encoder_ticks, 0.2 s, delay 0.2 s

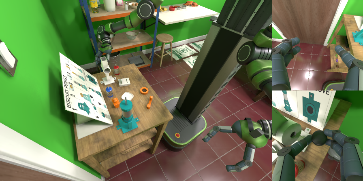R joints 45 30 37 48 -101 -3, 565 -454 105, 63 32 -71, 44 -90 -1, 22, tips 0 -19 144, 12 22 147, -12 19 146. L joints 51 -14 106 64 -102 20, 438 353 206, 81 -9 -57, -11 -99 0, 82, tips 0 50 146, 12 -49 147, -12 -49 147. Torso joints 774. Base. Camera 743 302 662, -36 -55 -76, -85 53 1
2554,2393,2466,2591,902,2010,22,0,-19,144,12,22,147,-12,19,146,2628,1888,3251,2773,882,2274,82,0,50,146,12,-49,147,-12,-49,147,774,0,0,2048

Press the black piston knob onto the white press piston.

2554,2406,2434,2588,916,1995,8,0,14,125,12,-11,132,-12,-9,133,2629,1888,3241,2771,886,2264,82,0,50,146,12,-49,147,-12,-49,147,814,0,0,2048
